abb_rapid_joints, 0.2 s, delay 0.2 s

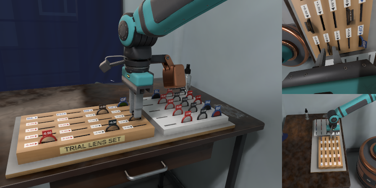R joints -10 -2 117 0 65 99, 594 93 70, 0 0 -100, 100 1 0, 22. Camera 68 317 338, 85 -39 -35, -40 -92 4
MoveAbsJ [-9.9,-2.1,117.1,0.0,65.1,99.2], vmax, fine, tool0;
g_MoveTo 22.1;

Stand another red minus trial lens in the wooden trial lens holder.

MoveAbsJ [-8.4,-3.7,115.7,0.0,68.1,97.8], vmax, fine, tool0;
